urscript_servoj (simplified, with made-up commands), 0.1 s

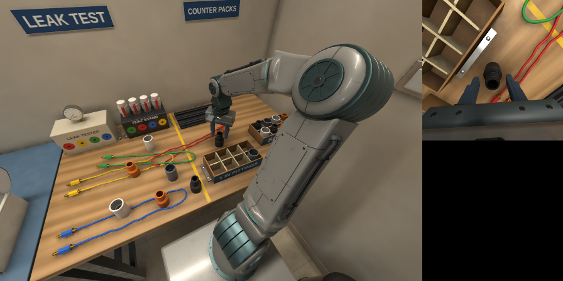R joints -96 -23 -103 116 -26 61 52, 435 -138 69, 0 0 -100, 72 69 -1, 50. Torso joints 385. Base. Head -26 46. Camera -4 115 548, 63 -30 -72, -43 -90 0
servoj([-1.6779, -0.3974, -1.7956, 2.0292, -0.4511, 1.0688, 0.9029])
rq_move(140)
set_torso([0.385])
set_base([0.000, 0.000, 0.0000])
set_head([-0.4490, 0.8001])

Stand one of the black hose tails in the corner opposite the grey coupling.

servoj([-1.6854, -0.4025, -1.8049, 2.0373, -0.4602, 1.0563, 0.9102])
set_base([0.000, 0.000, -0.0002])
set_head([-0.4506, 0.8003])
